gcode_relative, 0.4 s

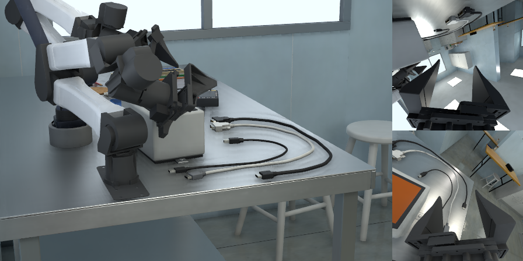R 236 -279 160, 92 10 -38, 34 -67 65, 75. L 262 93 130, 64 -73 -24, 74 50 45, 75. Camera -164 -1508 451, 29 92 -28, 95 -30 -1

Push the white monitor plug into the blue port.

T1 G91 G1 X0.3 Y3.1 Z0.4 A-0.7 B1.1 C1.9 S75.0
